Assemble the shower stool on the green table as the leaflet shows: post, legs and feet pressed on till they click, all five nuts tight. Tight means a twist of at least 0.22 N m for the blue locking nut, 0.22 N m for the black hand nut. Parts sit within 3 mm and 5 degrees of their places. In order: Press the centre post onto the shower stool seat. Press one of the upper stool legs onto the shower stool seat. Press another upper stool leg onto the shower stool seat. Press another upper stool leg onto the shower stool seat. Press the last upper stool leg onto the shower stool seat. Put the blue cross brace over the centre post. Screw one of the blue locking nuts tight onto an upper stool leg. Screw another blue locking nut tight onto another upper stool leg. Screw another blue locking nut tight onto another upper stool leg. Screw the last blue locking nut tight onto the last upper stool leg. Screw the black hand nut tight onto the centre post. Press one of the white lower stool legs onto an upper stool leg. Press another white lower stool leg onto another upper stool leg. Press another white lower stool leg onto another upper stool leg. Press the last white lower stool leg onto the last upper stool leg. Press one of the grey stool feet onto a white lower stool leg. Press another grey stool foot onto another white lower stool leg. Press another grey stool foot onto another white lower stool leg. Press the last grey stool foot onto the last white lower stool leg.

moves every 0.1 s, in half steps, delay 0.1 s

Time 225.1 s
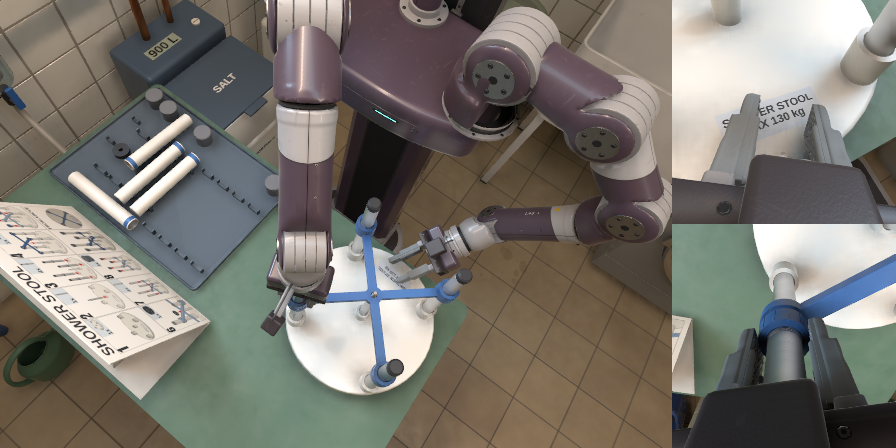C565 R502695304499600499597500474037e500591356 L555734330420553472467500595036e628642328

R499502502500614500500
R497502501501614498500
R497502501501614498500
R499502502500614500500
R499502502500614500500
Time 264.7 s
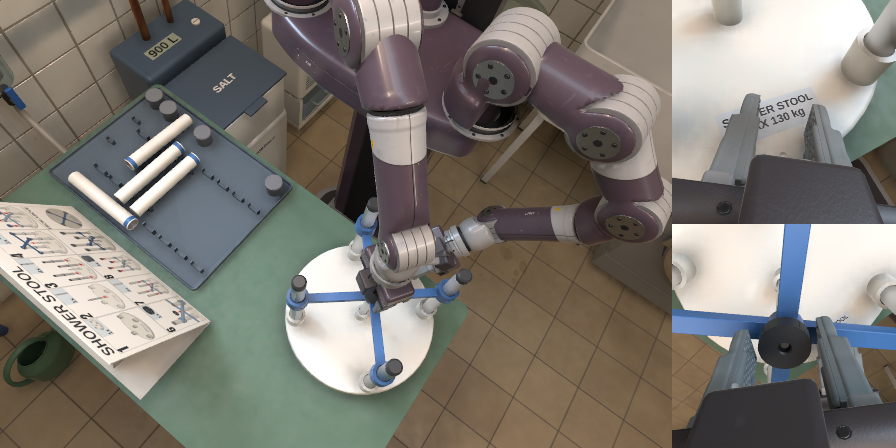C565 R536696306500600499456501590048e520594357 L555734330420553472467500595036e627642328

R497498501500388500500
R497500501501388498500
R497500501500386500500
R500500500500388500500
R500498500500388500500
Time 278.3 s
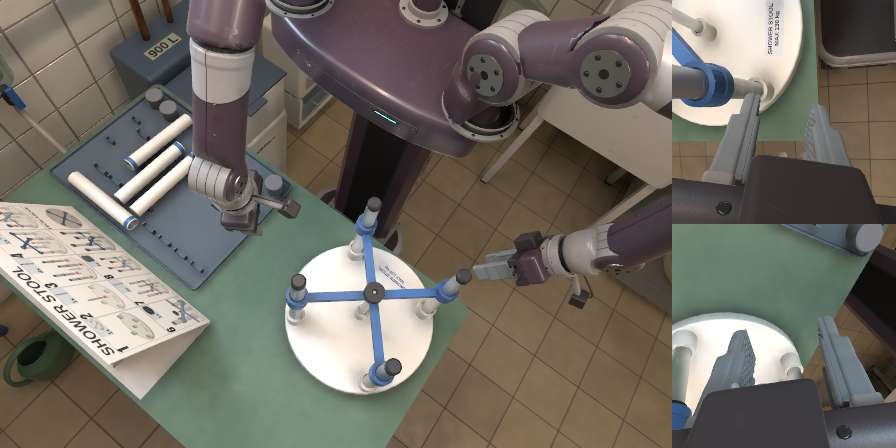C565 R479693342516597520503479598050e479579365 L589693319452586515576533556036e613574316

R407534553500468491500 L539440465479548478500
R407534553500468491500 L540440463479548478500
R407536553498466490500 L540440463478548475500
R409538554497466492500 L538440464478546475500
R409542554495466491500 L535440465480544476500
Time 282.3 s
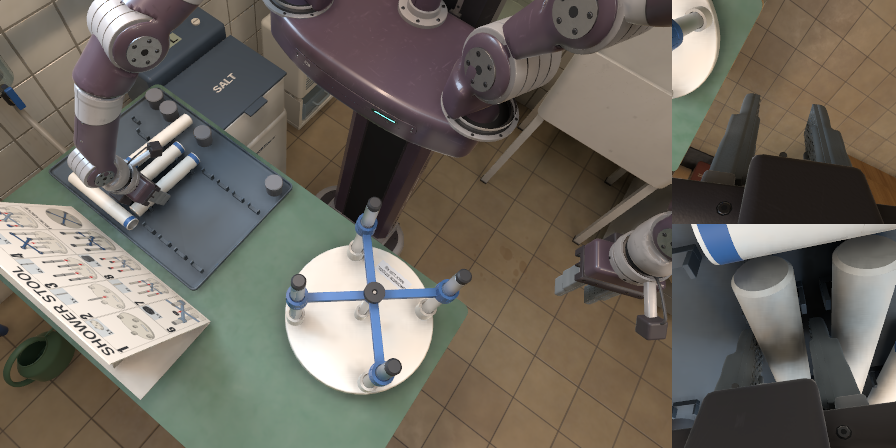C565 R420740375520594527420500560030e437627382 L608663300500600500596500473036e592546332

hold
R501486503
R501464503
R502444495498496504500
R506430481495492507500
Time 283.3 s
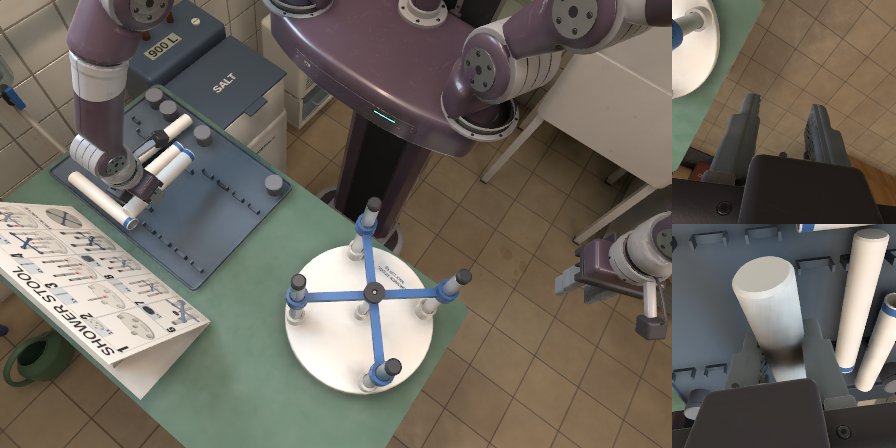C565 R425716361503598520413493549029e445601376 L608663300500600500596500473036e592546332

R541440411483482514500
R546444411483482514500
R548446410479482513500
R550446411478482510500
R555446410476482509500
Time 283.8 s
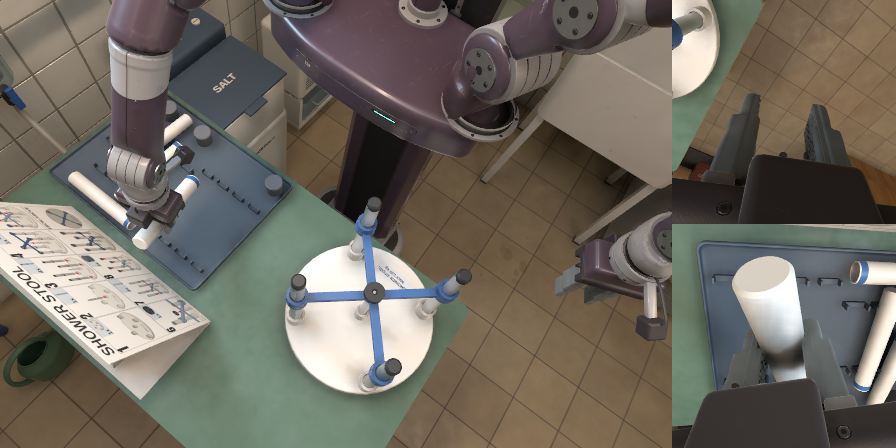C565 R437701338488599503408487536029e461587369 L608663299500600500596500473036e592546332

R557444411476482509500
R559444415474480508500
R561442416473480506500
R565442417472480503500
R568440421471478502500
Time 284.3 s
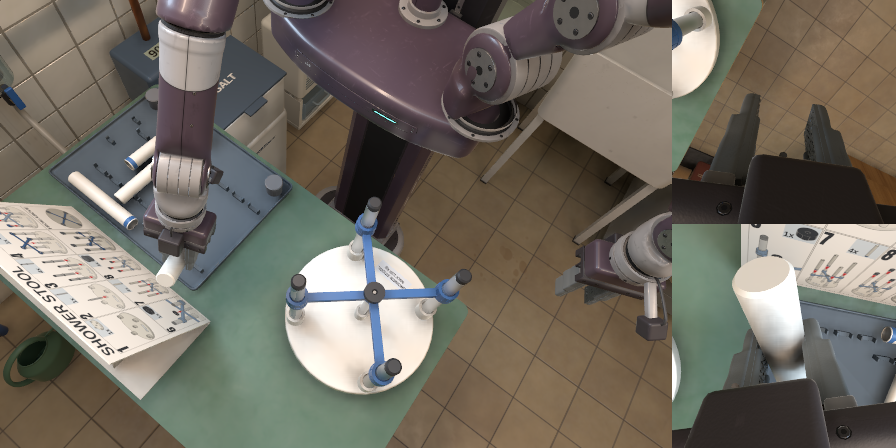C565 R451688317481596481404486525029e476578368 L608663299500600500596500473036e592546332

R570438426471478502500
R573436429470480500500
R578434432470480500500
R581432435470478498500
R583432440469478497500
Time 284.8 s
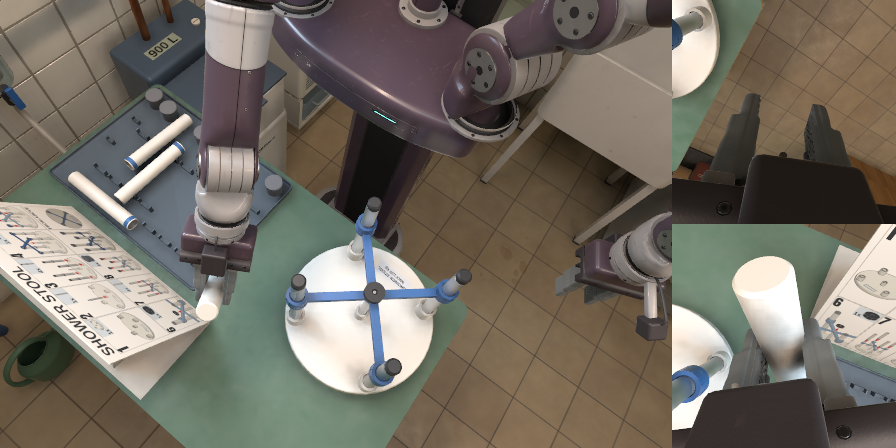C565 R472670295486587452401489508029e486571371 L608663299500600500596500473036e591546332

R586430444469478495500
R590430450469480495500
R594432456470480493500
R597432460468480493500
R600434466471478492500
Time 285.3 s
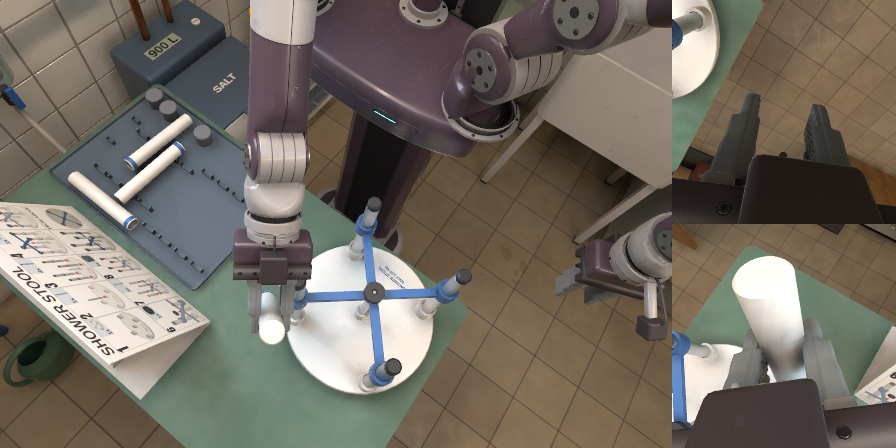C565 R494652281501571429401493492029e494566374 L608663299500600500596500473036e591546332

R603438469471478492500
R606444472472480490500
R610450474473480488500
R612464479473480488500
R606484483473480488500
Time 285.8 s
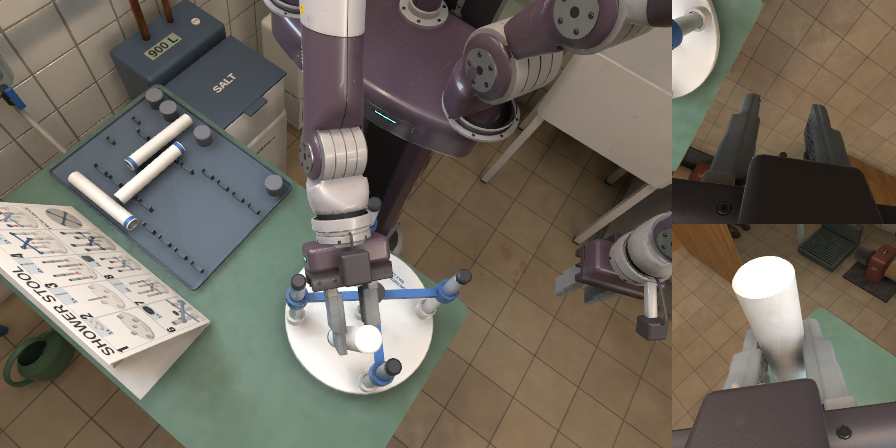C565 R519639273518552417403497478029e503565375 L608663300500600500596500473036e591546332

R587502486474482489500
R560516492480488491500
R534518497487494494500
R513508501
R503500503498498499500
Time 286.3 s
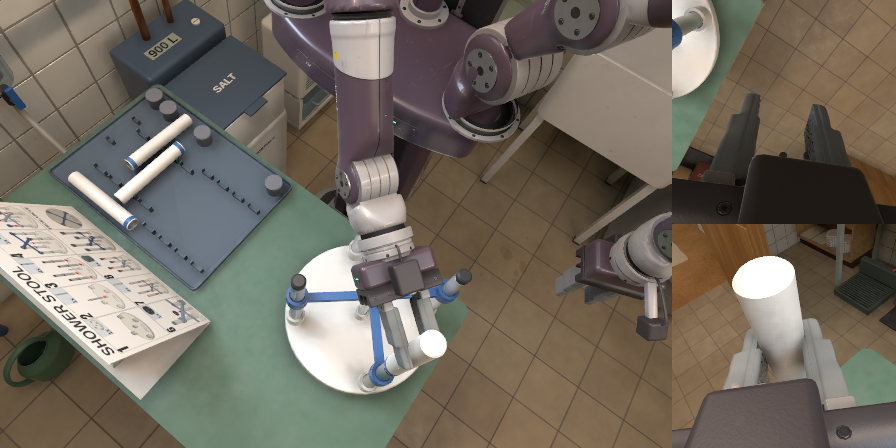C565 R539640269532534411406499466029e509573371 L608663299500600500596500473036e591546332

hold
hold
hold
R501506503
R501516503
R501524503
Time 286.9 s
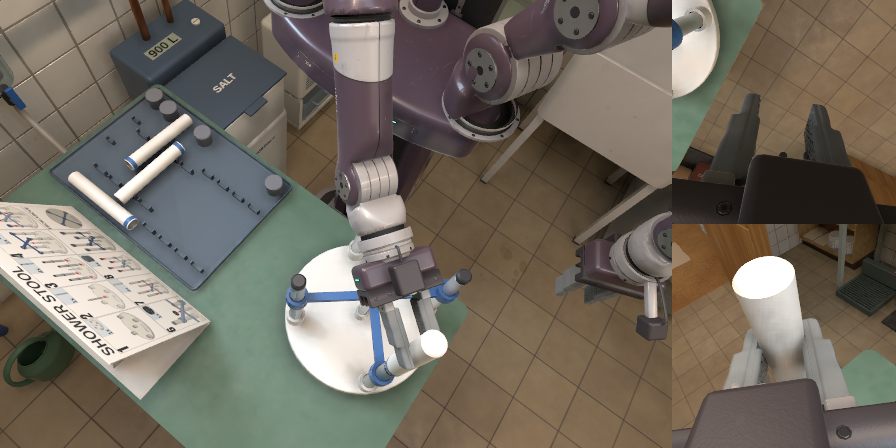C565 R539640269532534412406499465029e509574370 L608663300500600500596500473036e591546332

R499528502
R498540504
R498550504
R498552504
R500546504
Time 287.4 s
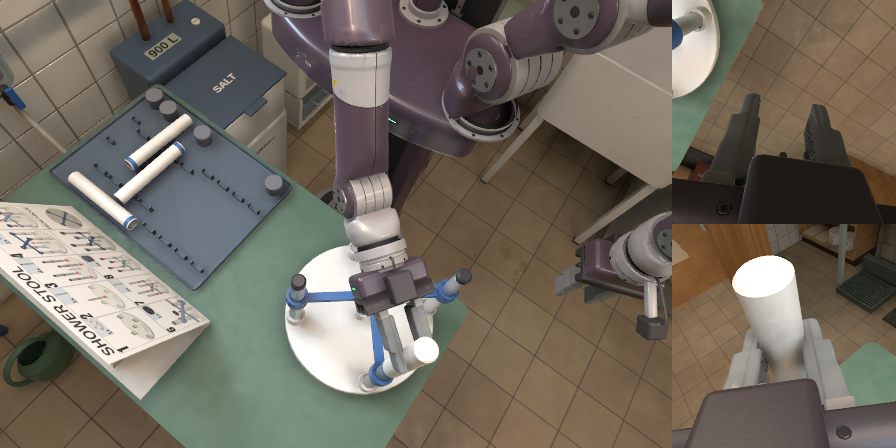C565 R540651269532534412406499465029e510580367 L608663300500600500596500473036e591546332

R500534504502500501500
R500524504504500502500
R498520504506500501500
R498526505
R498528505
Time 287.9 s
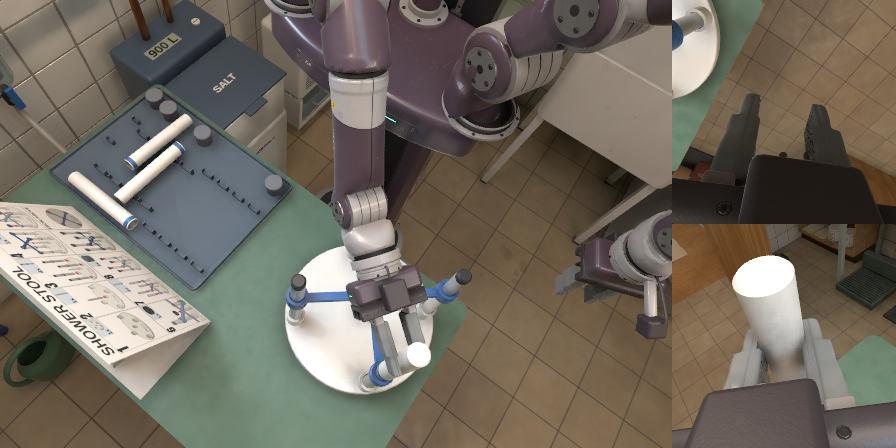C565 R540657269532534412406499465029e511586364 L608663300500600500596500473036e591546332

R500526504507500503500
hold
hold
R501514503505500502500
R501502503502500501500
R501494503
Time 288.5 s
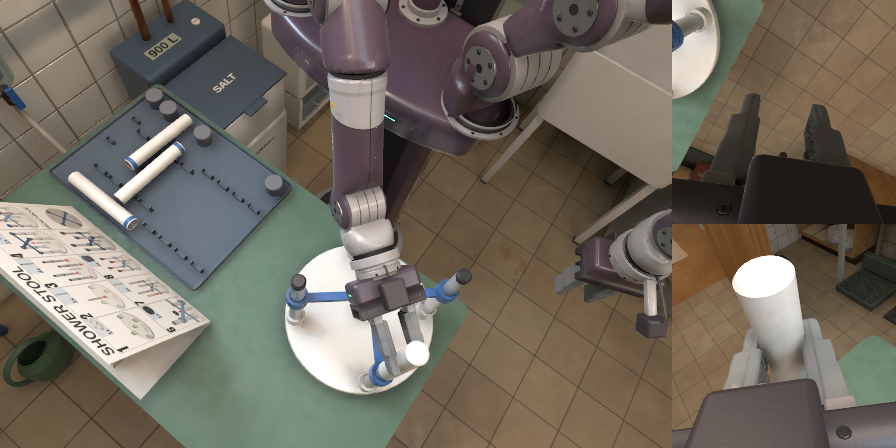C565 R539658269532533411406499466029e511586364 L608663300500600500596500473036e592546332

R501488503
R501486503
hold
hold
hold
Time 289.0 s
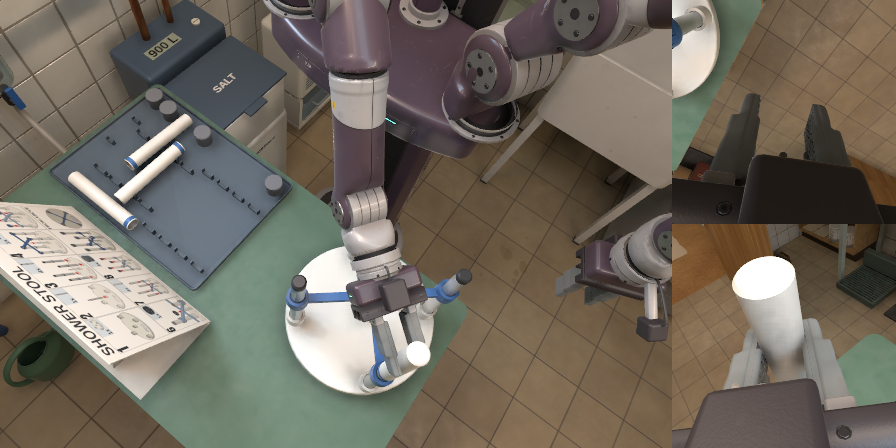C565 R540658269532535412406500465029e511585365 L608663299500600500596500473036e591546333

hold
hold
R498500504
R498504504
R500504504
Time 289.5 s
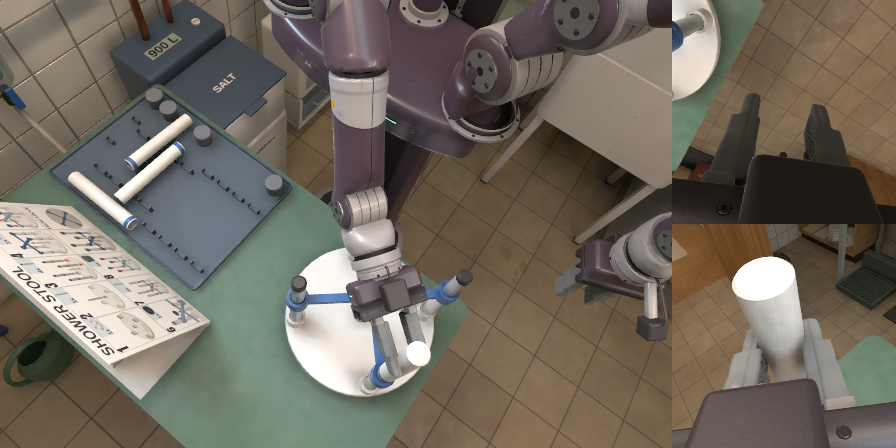C565 R540657269532534412406500465029e511585365 L608663299500600500596500473036e591546332

hold
hold
R498500510498500499500
hold
hold
hold
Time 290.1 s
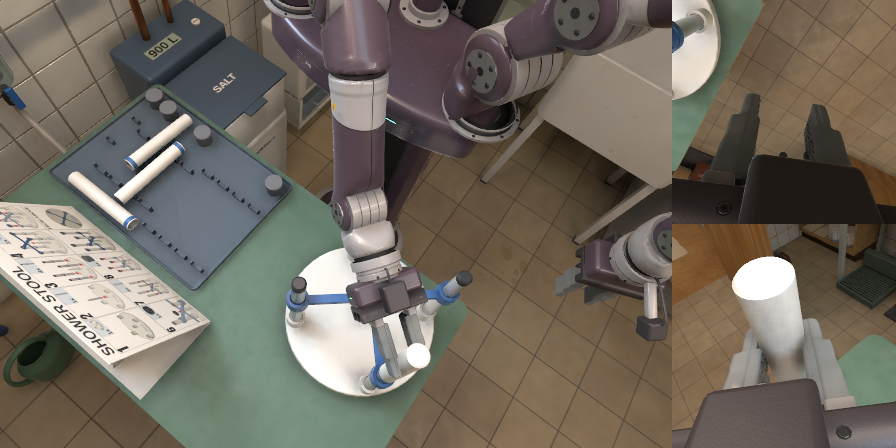C565 R540658269532534412406500465029e511585364 L608663299500600500596500473036e591546332

R499500508500500500510
R499500508500500500509
hold
hold
R498502505
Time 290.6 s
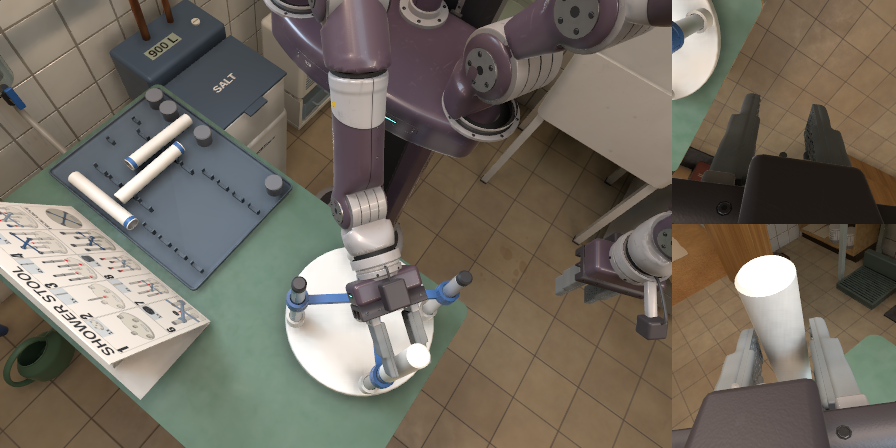C565 R540658269532534412406500465038e511585365 L608663300500600500596500473036e591546332

R492498523
R482494545
R462498556504504500500
R442506553512508503500
R418520542520512504500
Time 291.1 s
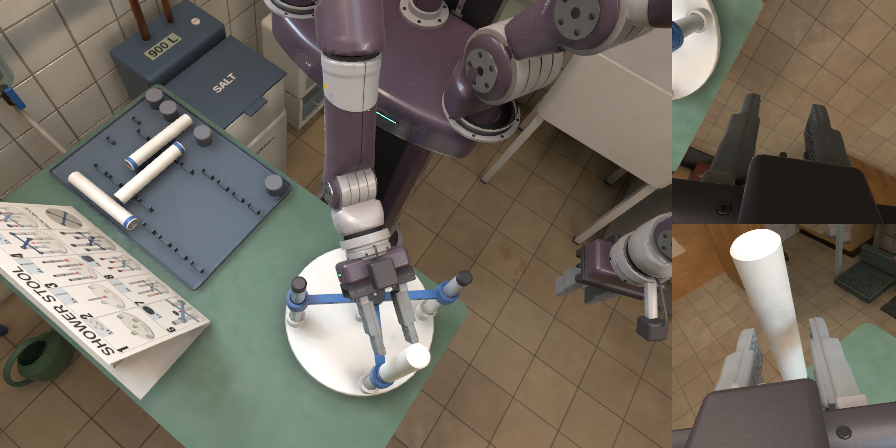C565 R534657278531536412406500467038e509581368 L608663300500600500596500473036e591546332

R401532531525516507500
R390540521527520508500
R389542514527520508500
R389546514527520508500
R391548515527520508500
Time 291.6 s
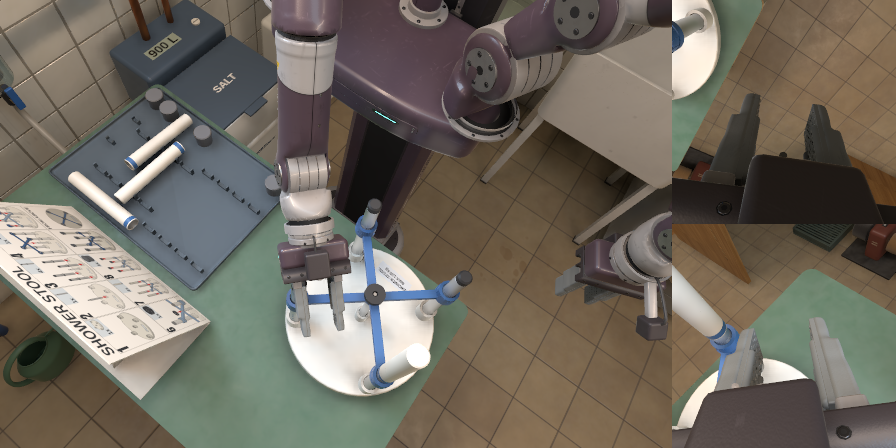C565 R508667284516557419402501482038e499576369 L608663299500600500596500473036e591546332

R391550520527522508500
R392552527530522507500
R397554535530522507500
R400556543530520507500
R403554551533520506500
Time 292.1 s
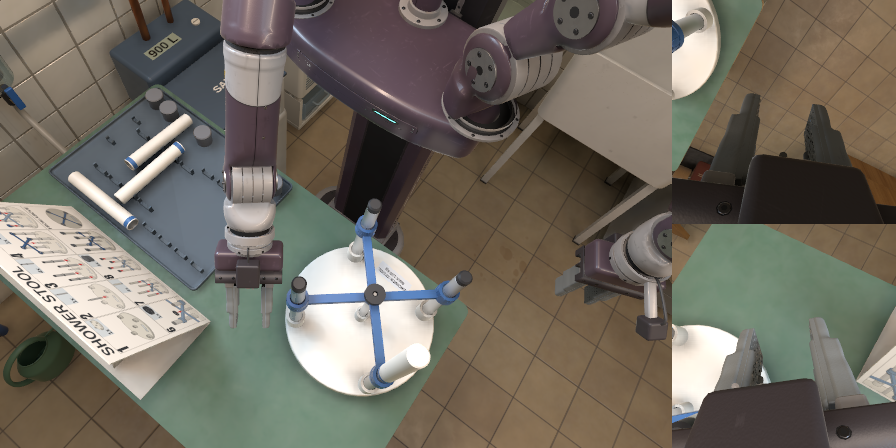C565 R481680289499575434400497499038e488579366 L608663299500600500596500473036e591546332

R406552559533520506500
R410552565531520505500
R412550571531520503500
R414546576531520503500
R414544580532520501500
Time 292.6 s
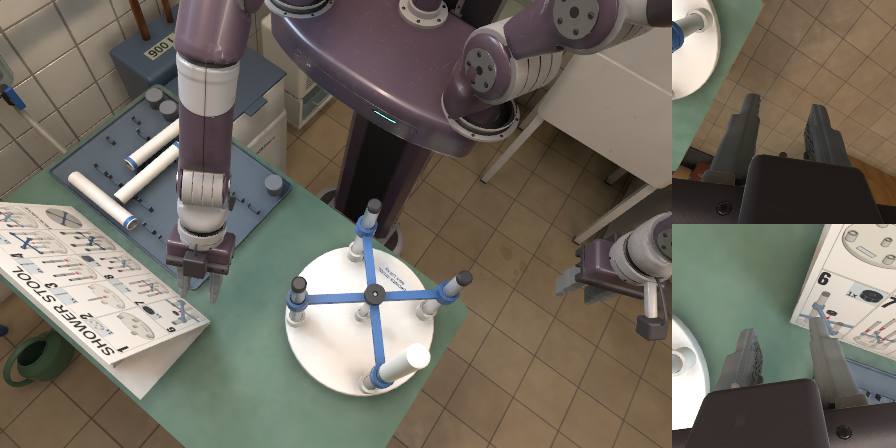C565 R460693303488589456401493513038e478583364 L608663300500600500596500473036e592546332

R417540584530520500500
R423536586531520498500
R427534590529520498500
R430534594528520495500
R434532595527520494500
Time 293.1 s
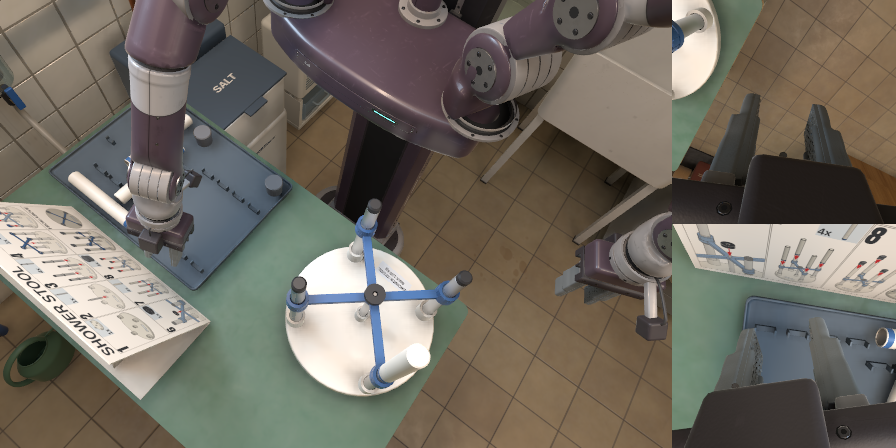C565 R437705326484598487405488529038e465589366 L608663299500600500596500473036e592546332

R439528598526520492500
R442526601526520492500
R446526603525518489500
R450526603522518486500
R454526604520518485500
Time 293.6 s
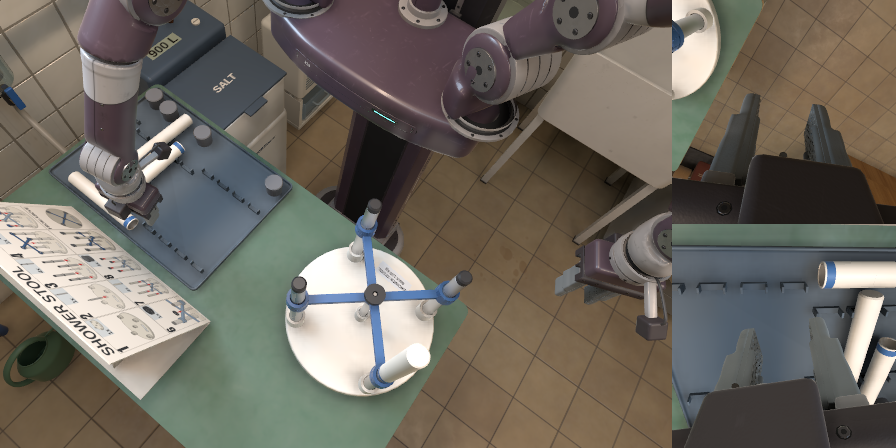C565 R422712351493599510410489542038e451595372 L608663300500600500596500473036e592546332

R458530604518518484500
R463534604517518481500
R470542594513518480500
R476548579513518481500
R486546557510514487500
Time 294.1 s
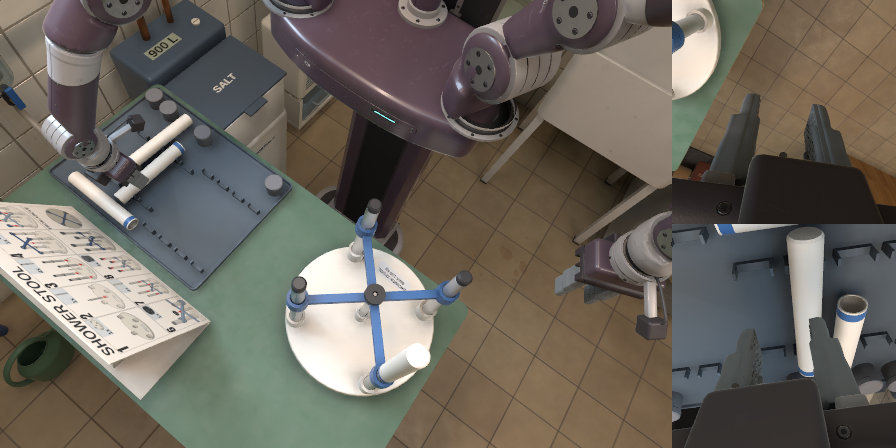C565 R412722376513596523417497555038e436606383 L608663300500600500596500473036e592546332

R495538537507508490500
R498522519504504495500
hold
hold
hold
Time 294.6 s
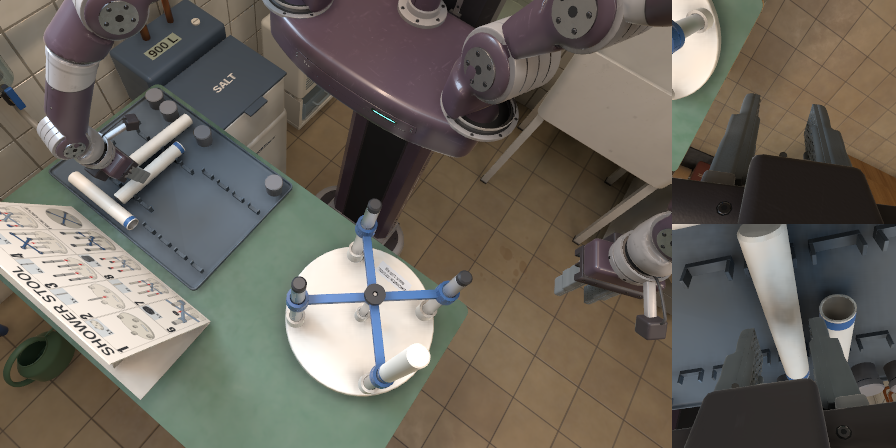C565 R410729383520594527420500560038e432617387 L608663300500600500596500473036e592546332

R500514500
R498528499
R500540500
R499542502
R501536503
